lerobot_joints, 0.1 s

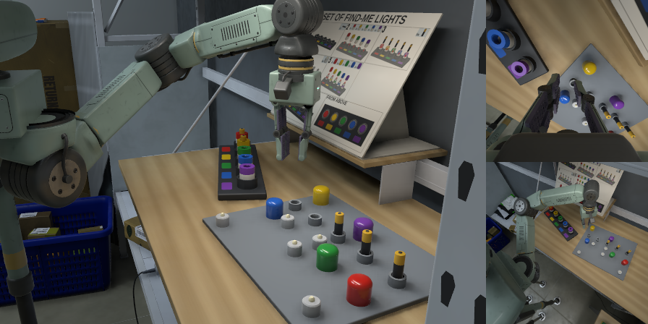R joints -50 117 72 96 61 104 72, 685 -42 114, 0 0 -100, 81 -58 0, 25. Torso joints 570. Base. Camera 426 -828 376, 19 92 -33, 98 -20 -1
{"j1.pos": -49.5, "j2.pos": 116.5, "j3.pos": 71.7, "j4.pos": 95.7, "j5.pos": 61.0, "j6.pos": 103.8, "j7.pos": 71.6, "grip.pos": 21, "t1.pos": 570.0, "forward.pos": 0.0, "left.pos": 0.0, "turn_left.pos": 0.0}

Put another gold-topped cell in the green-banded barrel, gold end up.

{"j1.pos": -41.1, "j2.pos": 117.3, "j3.pos": 74.0, "j4.pos": 92.3, "j5.pos": 61.2, "j6.pos": 102.9, "j7.pos": 69.7, "grip.pos": 21, "t1.pos": 570.0, "forward.pos": 0.0, "left.pos": 0.0, "turn_left.pos": 0.0}
